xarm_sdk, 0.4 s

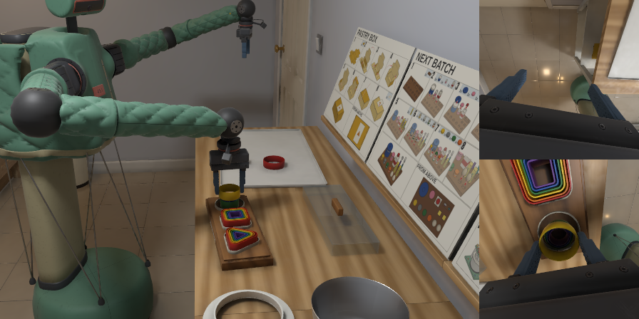R 718 -438 86, 0 0 -100, -95 -31 0, 64. L 630 608 315, 0 0 -100, 0 -100 0, 110. Base. Camera 930 -1704 704, -13 92 -38, 99 14 0
right.set_servo_cartesian([717.8, -437.5, 86.1, 180.0, -0.2, -71.6])
right.set_gripper_position(495)
left.set_servo_cartesian([629.8, 608.2, 314.8, -180.0, 0.1, 0.1])
left.set_gripper_position(850)
base.move(0.0, 0.0, 0.0)

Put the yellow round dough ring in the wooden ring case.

right.set_servo_cartesian([717.0, -436.7, 74.7, 180.0, -0.1, -71.6])
right.set_gripper_position(430)
left.set_servo_cartesian([629.9, 608.4, 314.6, -180.0, 0.1, 0.1])
